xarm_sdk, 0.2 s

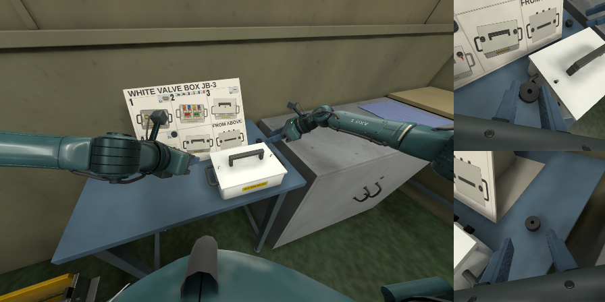R 618 -264 58, 43 60 -67, 82 -58 1, 46. L 438 57 141, 62 -40 -67, -54 -84 0, 27. Base. Head -7 41. Camera 113 -10 445, 75 -9 -66, -12 -99 0
right.set_servo_cartesian([618.1, -264.0, 58.0, 179.4, -47.7, 55.1])
right.set_gripper_position(358)
left.set_servo_cartesian([438.1, 57.0, 140.9, -179.8, -47.8, -33.0])
left.set_gripper_position(207)
base.move(0.0, 0.0, 0.0)
head.move(-6.9, 41.3)

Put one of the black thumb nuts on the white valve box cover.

right.set_servo_cartesian([618.1, -264.0, 58.2, 179.4, -47.7, 55.1])
left.set_servo_cartesian([419.1, 16.1, 136.8, -180.0, -48.0, -34.0])
left.set_gripper_position(129)
base.move(0.2, 0.0, 0.0)
head.move(-7.1, 41.3)
